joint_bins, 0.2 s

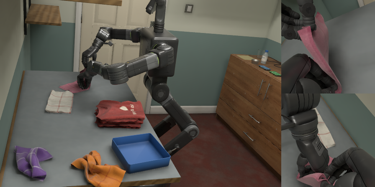R joints 79 45 -75 128 58 -75 51, 407 -75 134, -2 1 -100, 84 54 -1, 0, tips 17 42 122, 21 57 125, 4 56 125, -12 53 122, -28 54 110. L joints 81 31 -100 106 63 -36 27, 426 -31 16, -4 -13 -99, -51 86 -9, 0, tips 14 -45 123, 24 -48 125, 4 -48 125, -13 -47 122, -27 -49 110. Torso joints 275. Base. Camera 586 1742 784, -26 -88 -40, -96 23 13

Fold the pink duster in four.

132 117 127 117 128 121 130 0 128 128 128 128 128 128 128 128 128 128 128 128 128 128 128 128 128 128 128 128 128 128 0 128 128 128 128 128 128 128 128 128 128 128 128 128 128 128 128 128 128 128
